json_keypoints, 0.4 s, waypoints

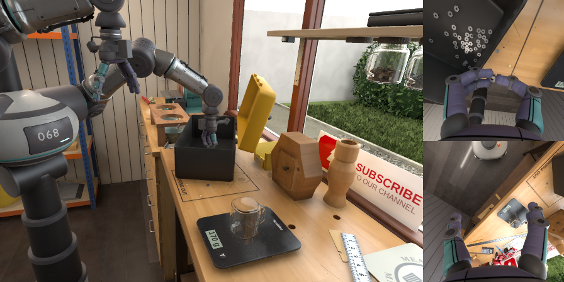R 324 22 357, 0 0 -100, 0 100 0, 83, tips 0 -50 96, 8 49 97, -8 49 97. L 370 341 133, 0 0 -100, 79 -61 0, 3, tips 0 8 83, 8 -6 84, -8 -8 85. Camera 722 -346 462, -42 83 -37, 89 46 3
{"right": {"points": [324.5, 22.3, 477.3, 324.5, -29.1, 357.2, 324.3, 74.1, 357.3], "thumb": [0.0, -49.8, 96.1], "index": [7.6, 49.0, 96.9], "middle": [-7.6, 49.0, 96.9]}, "left": {"points": [370.2, 340.8, 253.3, 379.3, 333.6, 133.3, 361.2, 347.7, 133.3], "thumb": [0.0, 7.5, 83.1], "index": [7.6, -5.8, 84.0], "middle": [-7.6, -7.9, 84.8]}}

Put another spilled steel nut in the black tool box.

{"right": {"points": [324.6, 22.7, 477.3, 324.6, -28.8, 357.2, 324.4, 74.4, 357.3]}, "left": {"points": [343.1, 383.1, 247.3, 351.7, 376.1, 127.3, 334.1, 389.8, 127.3], "thumb": [0.0, 7.5, 84.3], "index": [7.6, -6.8, 85.0], "middle": [-7.6, -5.8, 84.8]}}
